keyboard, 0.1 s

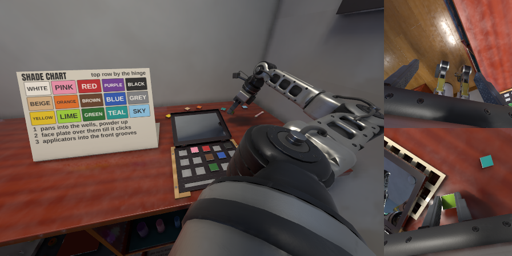R 192 281 567, -38 89 26, 55 -1 83, 27. L -422 97 -16, 0 100 0, 50 0 87, 110. Base. Head -60 34. Camera 350, 0 57 82, 100 0 0

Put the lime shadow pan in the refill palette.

R> a3 r2 s16 q6 x27
